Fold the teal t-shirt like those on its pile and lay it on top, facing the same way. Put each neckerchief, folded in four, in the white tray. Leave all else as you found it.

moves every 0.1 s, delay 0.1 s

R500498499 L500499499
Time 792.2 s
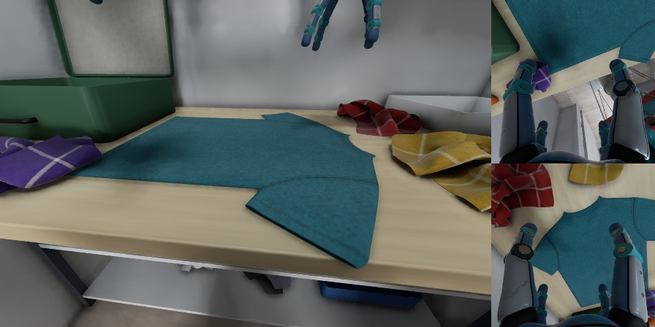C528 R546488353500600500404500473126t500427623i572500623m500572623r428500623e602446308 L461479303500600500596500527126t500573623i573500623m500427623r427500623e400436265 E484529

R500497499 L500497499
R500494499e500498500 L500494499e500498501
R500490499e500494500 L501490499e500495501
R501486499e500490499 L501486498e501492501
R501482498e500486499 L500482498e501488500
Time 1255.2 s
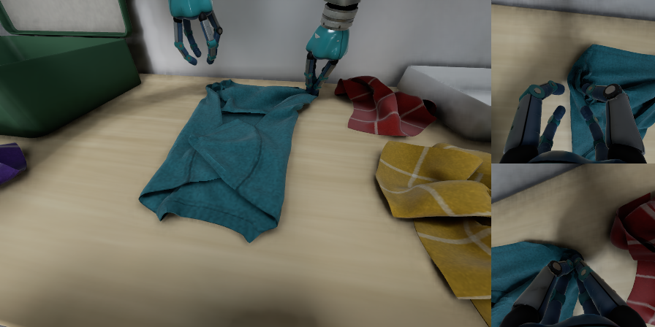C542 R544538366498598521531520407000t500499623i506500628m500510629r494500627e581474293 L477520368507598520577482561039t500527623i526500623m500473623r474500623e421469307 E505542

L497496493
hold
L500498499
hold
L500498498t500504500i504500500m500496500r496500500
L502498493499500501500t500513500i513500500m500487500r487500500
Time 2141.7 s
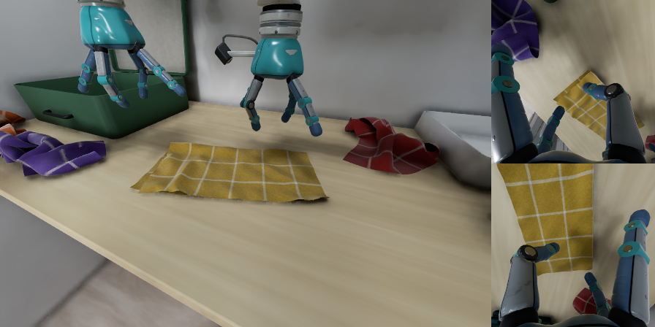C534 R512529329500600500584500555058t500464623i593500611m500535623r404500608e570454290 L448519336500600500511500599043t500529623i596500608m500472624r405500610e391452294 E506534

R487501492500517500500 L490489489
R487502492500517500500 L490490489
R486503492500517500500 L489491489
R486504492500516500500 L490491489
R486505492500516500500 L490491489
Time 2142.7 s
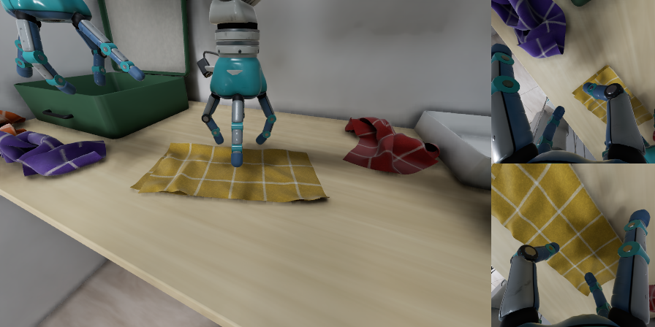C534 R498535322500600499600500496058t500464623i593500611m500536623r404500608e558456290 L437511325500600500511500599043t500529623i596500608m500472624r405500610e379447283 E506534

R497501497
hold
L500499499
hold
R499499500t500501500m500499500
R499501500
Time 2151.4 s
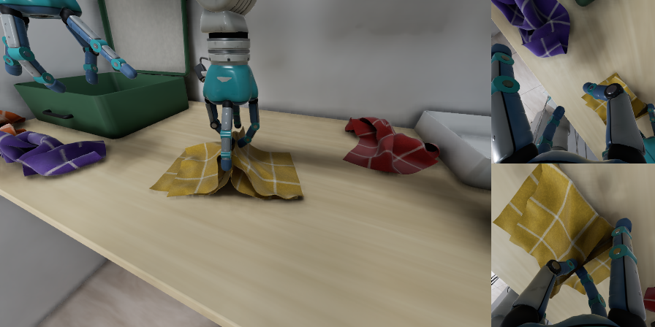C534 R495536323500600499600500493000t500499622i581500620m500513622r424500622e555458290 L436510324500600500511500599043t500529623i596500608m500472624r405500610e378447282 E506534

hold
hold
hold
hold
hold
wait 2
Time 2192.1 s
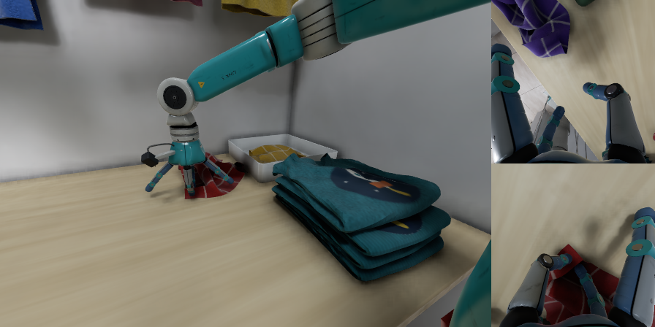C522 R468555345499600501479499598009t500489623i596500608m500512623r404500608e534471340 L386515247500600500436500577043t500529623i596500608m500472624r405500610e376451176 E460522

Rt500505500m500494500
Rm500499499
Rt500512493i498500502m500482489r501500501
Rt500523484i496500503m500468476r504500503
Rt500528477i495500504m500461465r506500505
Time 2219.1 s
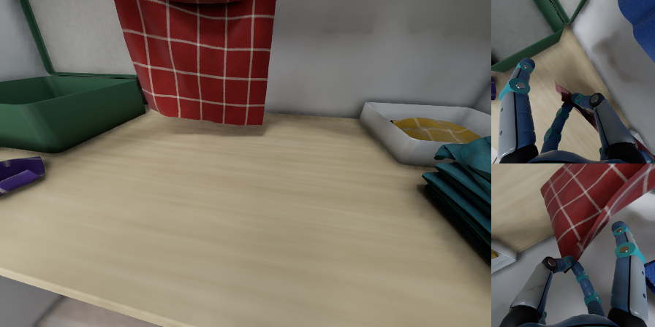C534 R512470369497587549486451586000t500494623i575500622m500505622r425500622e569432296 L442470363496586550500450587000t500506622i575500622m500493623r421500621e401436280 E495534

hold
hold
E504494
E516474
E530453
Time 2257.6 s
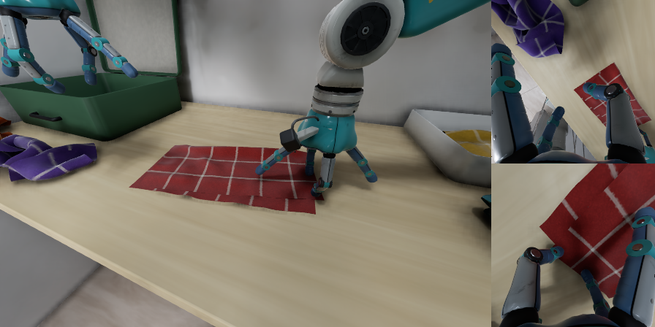C534 R531550311500600501511499599039t500474623i596500608m500526623r404500609e592462290 L435511324500600500508500600043t500529623i596500608m500472623r404500608e378446280 E504534

Rt500505500m500494500
Rt500505500m500494500
Rt500505500m500494500
Rt500505500m500494500
Rt500505500m500494500
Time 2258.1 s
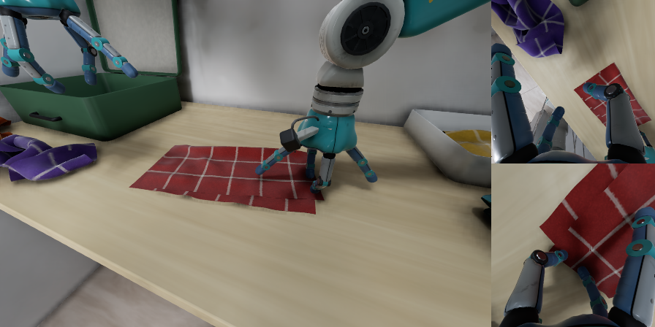C534 R531550311500600501511499599024t500481623i596500608m500518624r404500609e592462290 L435511324500600500508500600043t500529623i596500608m500472623r404500608e378446280 E504534

Rt500505500m500494500
Rt500505500m500494500
Rt500505500m500493499
Rt500506500m500493499
Rt500506499m500493499
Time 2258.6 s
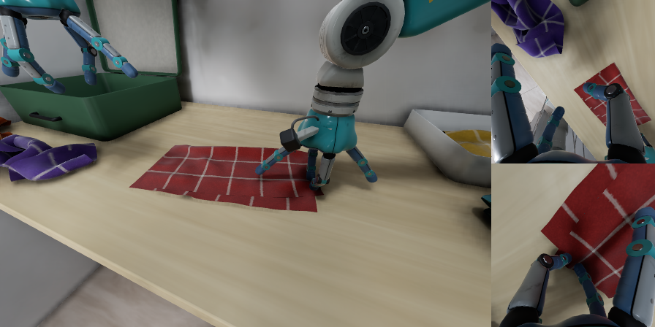C534 R531550311500600501511499599008t500488624i596500608m500510624r404500609e592462290 L435511324500600500508500600043t500529623i596500608m500472623r404500608e378446280 E504534

Rt500506500m500493501
Rt500506500m500491501
Rt500506499m500493500
Rt500505498m500493497
Rt500515491i498500502m500475487r502500502
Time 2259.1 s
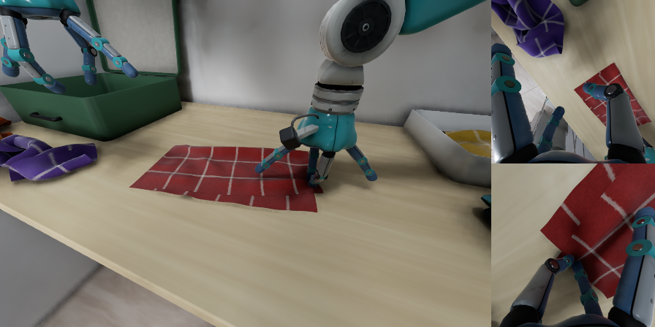C534 R531549311500600501511499599000t500493625i596500608m500506627r404500609e592461290 L435511324500600500508500600043t500529623i596500608m500472623r404500608e378446280 E504534

Rt500522483i496500504m500462472r505500504
Rt500528476i495500504m500454458r505500504
Ri495500504m500454457r505500504
Ri495500504r505500504
Rt500526478i495500504r505500504
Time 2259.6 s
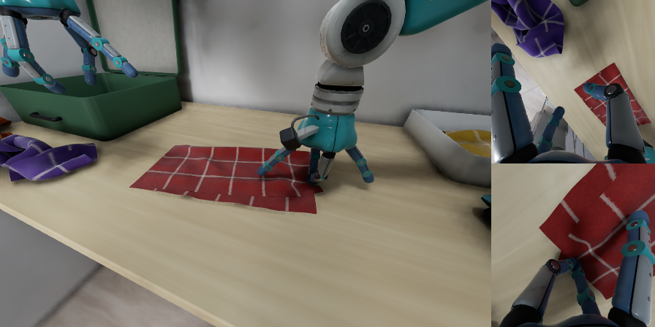C534 R531550311500600501511499599000t500498623i591500612m500503627r409500613e592461290 L435511324500600500508500600043t500529623i596500608m500472623r404500608e378446280 E504534

Ri494500504r506500504
Ri494500504r506500504
Ri494500504r506500504
Ri494500503r506500503
Ri496500502r504500502
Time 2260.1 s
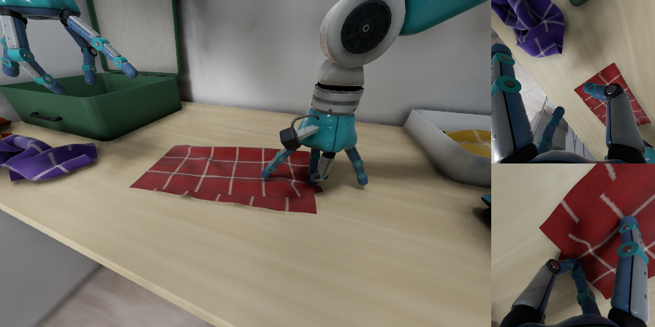C534 R531550311500600501511499599000t500498623i584500618m500503627r417500618e592461290 L435511324500600500508500600043t500529623i596500608m500472623r404500608e378446280 E504534

hold
Ri497500502r503500501
Ri496500502
Ri497500501r503500501
Ri499500500r502500501
Ri499500500
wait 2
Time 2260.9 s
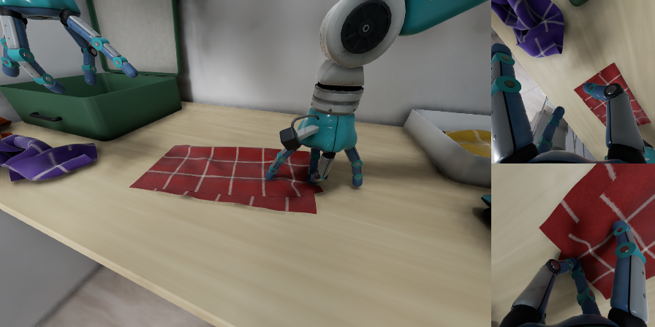C534 R531550311500600501511499599000t500498623i576500622m500503627r425500622e592461290 L435511324500600500508500600043t500529623i596500608m500472623r404500608e378446280 E504534

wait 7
R500498498
R499495498
R499492497499500500500
R498489496
R499490497
R499493498
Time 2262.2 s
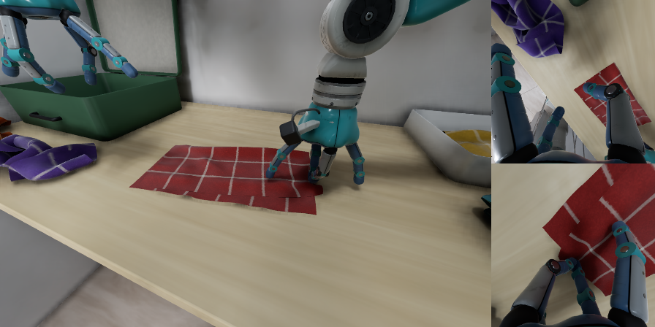C534 R530547310500600500511500599000t500498623i576500622m500503627r425500622e592460290 L435511324500600500508500600043t500529623i596500608m500472623r404500608e378446280 E504534

R499495498
Rt500508495i503500499m500483489r497500499
Ri506500497m500485487r493500497
R500499500t500509494i508500496m500483485r492500496
Rt500512493i498500501m500479483r501500500
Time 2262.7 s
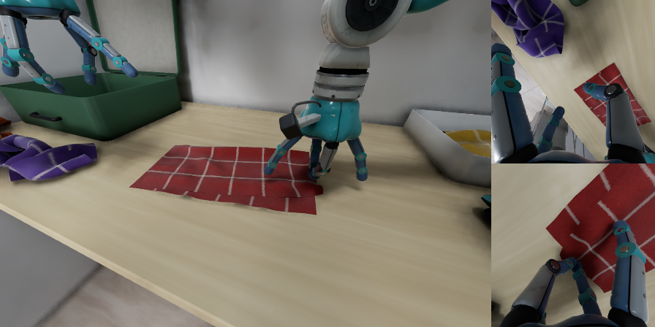C534 R530545310500600500511500599000t500498623i578500621m500504627r422500621e592459290 L435511324500600500508500600043t500529623i596500608m500472623r404500608e378446280 E504534

Rt500510493i494500503m500479484r505500503
Rt500505496i494500503m500485490r506500503
Rt500498500i495500502m500494496r505500502
Rt500498500i502500499m500493496r498500498
Rt500497500i505500498m500495496r495500497
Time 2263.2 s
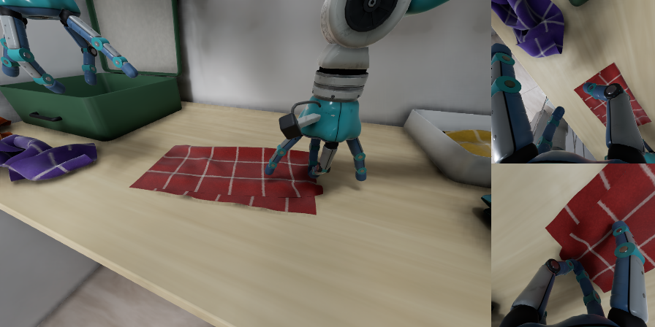C534 R530545310500600500511500599000t500499621i575500622m500507625r425500622e592459290 L435511324500600500508500600043t500529623i596500608m500472623r404500608e378446280 E504534

Rt500487502i511500494m500507499r489500494
R499499500t500477502i516500490m500521500r489500493
R498499501t500476501i515500490m500526500r486500491
R497499502t500482500i511500492r488500491
R497499502
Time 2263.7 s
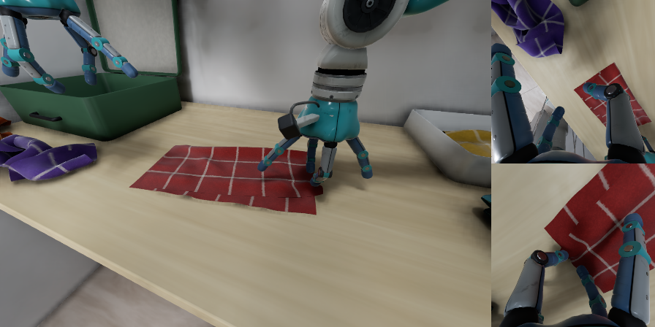C534 R530545310500600500511500599030t500477623i591500613m500521624r412500615e591459290 L435511324500600500508500600043t500529623i596500608m500472623r404500608e378446280 E504534

R497499502m500504500
R497499502t500499500m500501500r498500498
R497499502i501500499r498500498
R497499502501500500500r498500498
R497499502t500501500m500499499
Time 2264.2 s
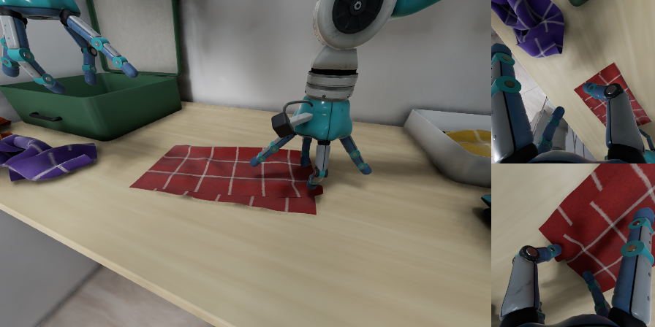C534 R528546312500600500511500599050t500468623i596500609m500532624r407500611e590460290 L435511324500600500508500600043t500529623i596500608m500472623r404500608e378446280 E504534

R497499501r498500498
R498499501r498500498
R498499501r498500498
hold
hold
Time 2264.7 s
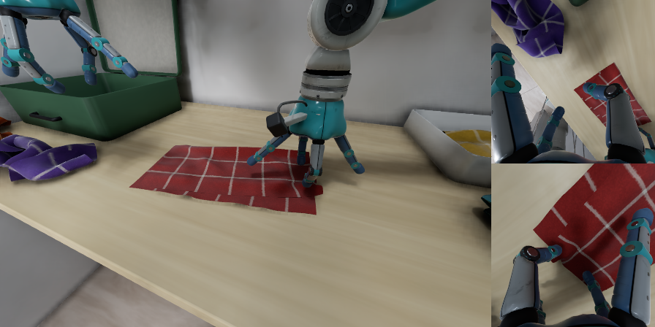C534 R527546313500600501511499599048t500469623i595500610m500531623r409500613e588460291 L435511324500600500508500600043t500529623i596500608m500472623r404500608e378446280 E504534

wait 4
R500500499
R500501499
R500503499
R500505500
R500505500
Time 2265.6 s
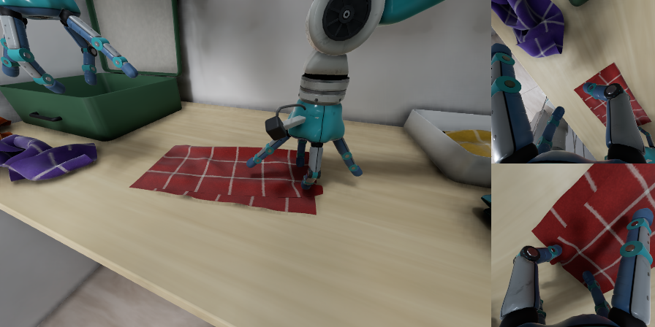C534 R527547313500600501511499599048t500469623i595500610m500531623r410500614e588461291 L435511324500600500508500600043t500529623i596500608m500472623r404500608e378446280 E504534

R500505499
R500504499
R500502499
hold
hold
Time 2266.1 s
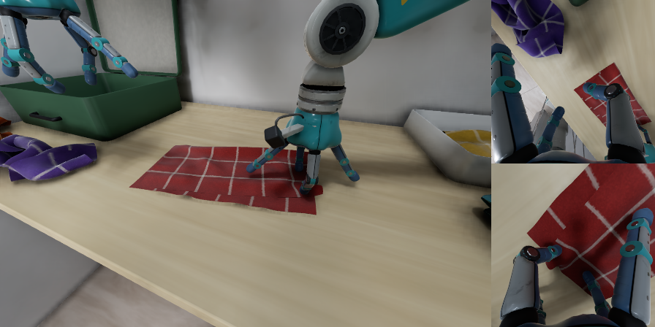C534 R527550313500600501511499599048t500469623i595500610m500531623r410500614e588463291 L435511324500600500508500600043t500529623i596500608m500472623r404500608e378446280 E504534

hold
Rt500504500m500496500r494500495
hold
Rt500504500m500496500
Rt500504500m500496500r497500497
Rt500504500m500496500
Rt500504500m500496500
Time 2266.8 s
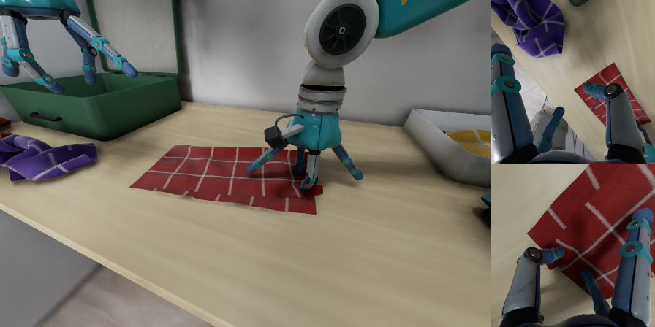C534 R527550313500600501511499599039t500474623i595500610m500526623r405500610e588463291 L435511324500600500508500600043t500529623i596500608m500472623r404500608e378446280 E504534

Rt500504500m500496500
Rt500504500m500496500
Rt500504500m500496500
Rt500504500m500496500
Rt500504500m500496500
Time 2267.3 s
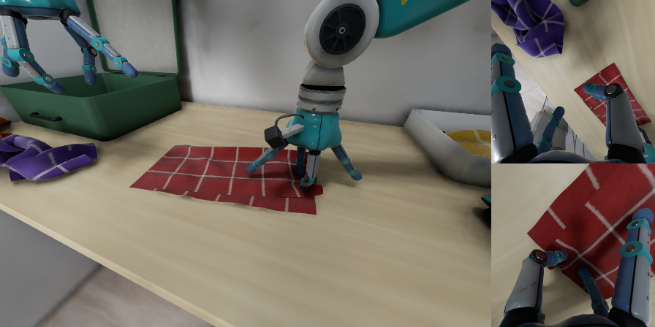C534 R527550313500600501511499599027t500480623i595500610m500521623r407500611e588463291 L435511324500600500508500600043t500529623i596500608m500472623r404500608e378446280 E504534

Rt500504500m500496500
Rt500504500m500495500
R500499499t500504500m500495500
Rt500504500m500495500
Rt500504500m500495500
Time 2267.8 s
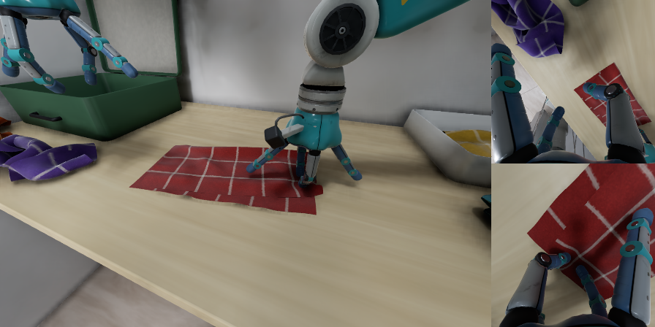C534 R527550313500600501511499599015t500486623i595500610m500515623r407500611e588463291 L435511324500600500508500600043t500529623i596500608m500472623r404500608e378446280 E504534

Rt500504500m500495500
Rt500504500m500495500
Rt500504500m500495500
Rt500504500m500494500
Rt500504500m500494501
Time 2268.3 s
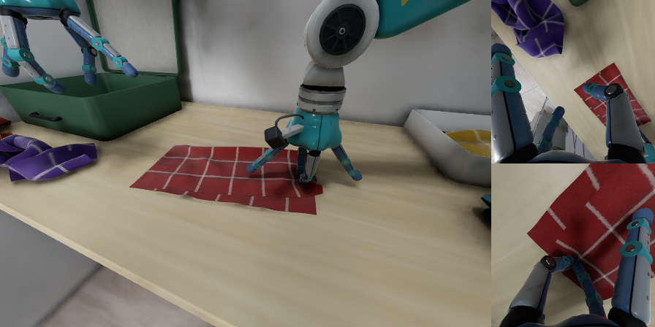C534 R527550313500600501511499599002t500493623i595500610m500508624r407500611e588463291 L435511324500600500508500600043t500529623i596500608m500472623r404500608e378446280 E504534

Rt500505500m500493501
Rt500505500m500492500
Rt500507499
Rt500509495i501500499m500486494
Rt500521486i499500501m500469480r499500500
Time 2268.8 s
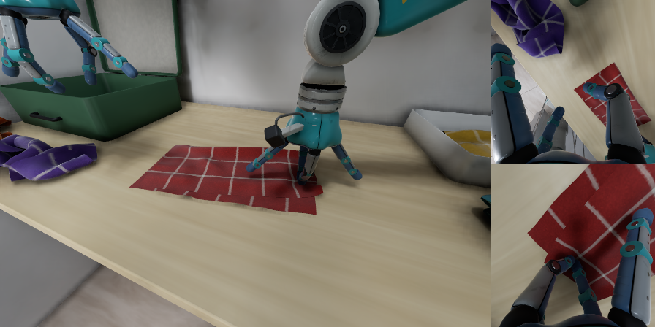C534 R527550313500600501511499599000t500494626i595500610m500504627r407500611e588463291 L435511324500600500508500600043t500529623i596500608m500472623r404500608e378446280 E504534

Rt500530476i496500503m500456462r502500502
Rt500531474i494500505m500455457r505500504
Ri494500504m500455457r505500504
Ri495500504r506500504
Ri494500504r504500503
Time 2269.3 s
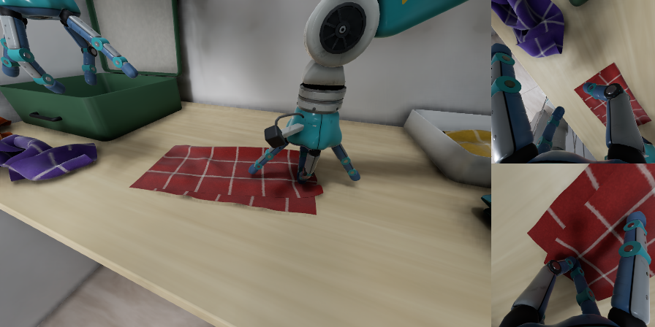C534 R527550313500600501511499599000t500496624i590500614m500502626r410500614e588463291 L435511324500600500508500600043t500529623i596500608m500472623r404500608e378446280 E504534

Ri494500504r503500502
Ri496500502r504500502
Ri497500502r502500501
Ri497500502r503500502
Ri496500502r504500502
Ri499500501r504500502
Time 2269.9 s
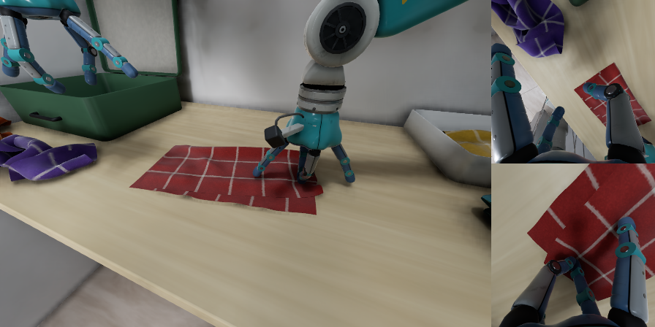C534 R527550313500600501511499599000t500496624i582500619m500502626r416500618e588463291 L435511324500600500508500600043t500529623i596500608m500472623r404500608e378446280 E504534

Ri499500500r502500501
Rr503500501
Ri501500499
Ri499500500
Ri497500501r503500501
Rr502500501
Ri497500501
Ri498500501
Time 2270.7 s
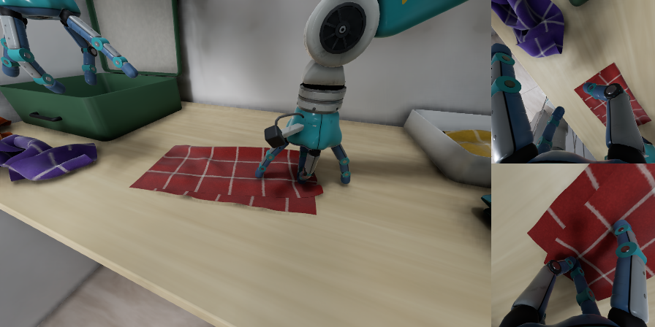C534 R527550313500600501511499599000t500496624i577500621m500502626r424500622e588463291 L435511324500600500508500600043t500529623i596500608m500472623r404500608e378446280 E504534

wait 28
R500497498
R499494497
R499491497
R498488497499500500500
R498489497
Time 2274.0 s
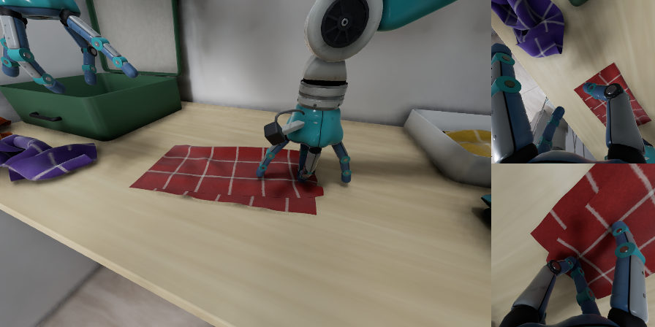C534 R526548312500600501511499599000t500496624i575500622m500502626r425500622e588461291 L435511324500600500508500600043t500529623i596500608m500472623r404500608e378446280 E504534

R499492498
R500495498t500500499i509500495m500501497r491500495e500494499
Rt500499499i514500492m500502497r486500492
Ri515500491r485500491
Rt500502498i511500493m500496496r489500493
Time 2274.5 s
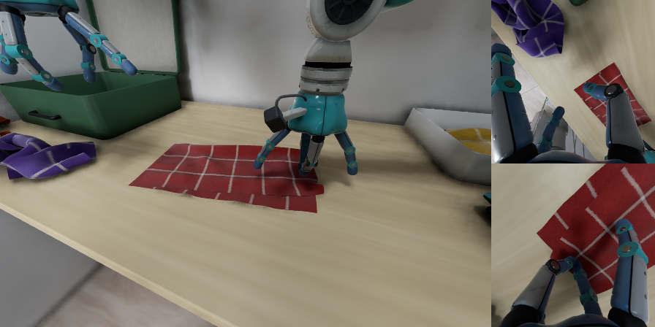C534 R526544311500600500511500599000t500495624i582500618m500505626r418500618e588458291 L435510324500600500508500600043t500529623i596500608m500472623r404500608e378446280 E504534

Rt500504498i504500497m500493496r496500497
Ri499500501m500493496r501500501
Rt500501499i498500501m500495497r502500501
Rt500490501i501500499m500507499r499500499
R500499500t500478501i505500496m500521500r495500496
Rt500477500i506500495m500526500r494500495
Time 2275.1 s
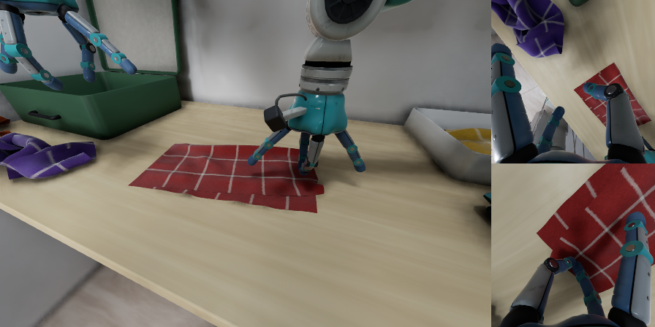C534 R526544312500600500511500599000t500494623i590500613m500506624r410500613e588458291 L435510324500600500508500600043t500529623i596500608m500472623r404500608e378446280 E504534

Rt500481499m500521500
Rm500511499
Rt500496500i502500498r497500498
hold
Rr498500498
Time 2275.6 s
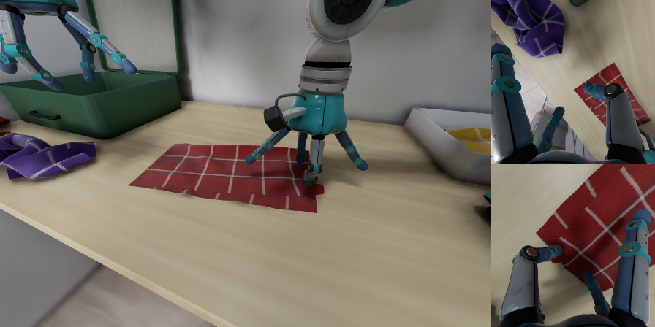C534 R526544312500600500511500599049t500468623i594500611m500531623r406500610e588458291 L435510324500600500508500600043t500529623i596500608m500472623r404500608e378446280 E504534

Rt500501500m500499500
R500499500
R501500501
hold
R501500500
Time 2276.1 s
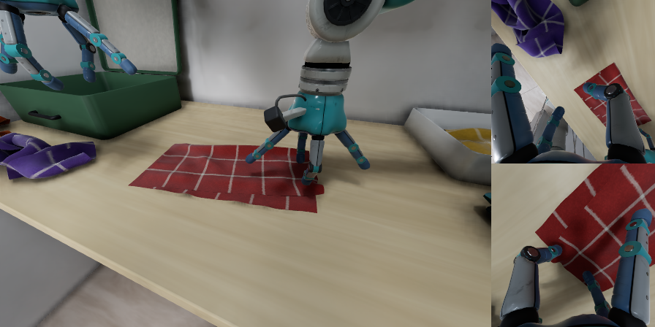C534 R526544312500600500511500599048t500469623i594500610m500531623r404500608e588458291 L435510324500600500508500600043t500529623i596500608m500472623r404500608e378446280 E504534

R501499500501500500500
R501499500
R500499500
R500500501
hold
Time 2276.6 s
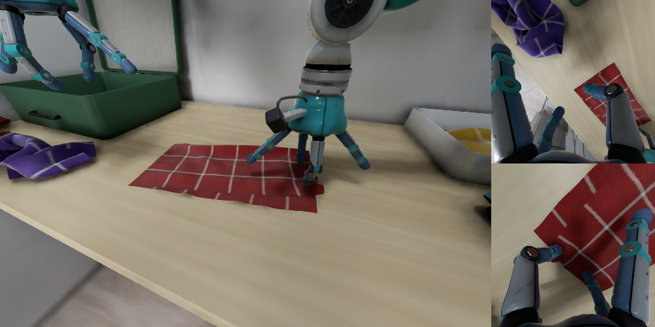C534 R526544313500600500511500599048t500469623i594500610m500530623r404500608e588458291 L435510324500600500508500600043t500529623i596500608m500472623r404500608e378446280 E504534

R501499500
hold
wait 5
R500500499
R500502499
R500504499
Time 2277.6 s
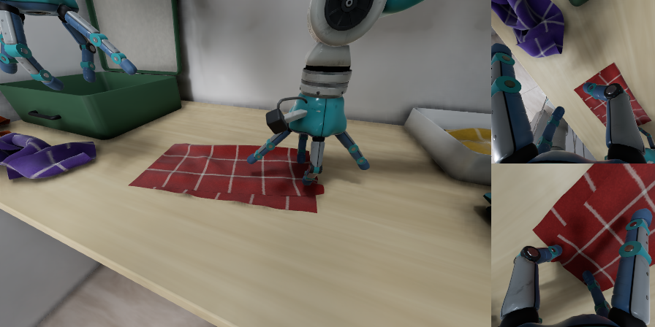C534 R527545313500600500511500599048t500469623i594500610m500530623r404500608e588459291 L435510324500600500508500600043t500529623i596500608m500472623r404500608e378446280 E504534

R500506499
R500506499
R500506499
R500504500
R500503500
